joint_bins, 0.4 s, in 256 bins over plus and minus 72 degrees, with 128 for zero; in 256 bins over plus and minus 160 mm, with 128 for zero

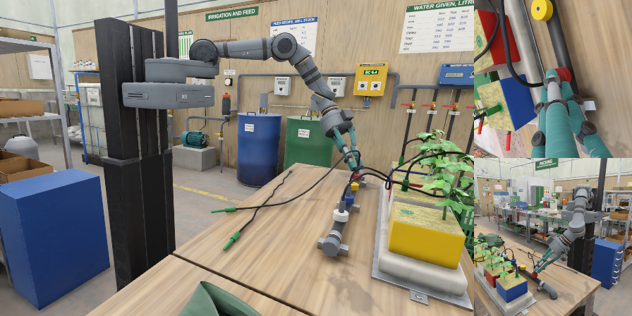R joints -67 40 76 68 -83 48 144, 674 226 88, 51 -43 -74, -85 -40 -35, 17. Torso joints 864. Base. Camera 724 -691 320, -46 85 -25, 87 49 2

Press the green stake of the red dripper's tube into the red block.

127 129 126 130 128 128 128 79 128 128 128 128
